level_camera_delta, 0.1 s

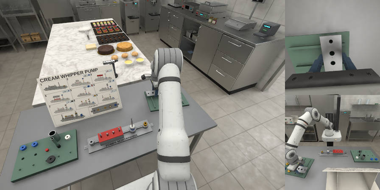R 91 677 751, 0 100 0, -21 0 98, 56. Base. Camera 715, 0 68 73, 100 0 0

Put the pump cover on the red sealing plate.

R500494500500500500490
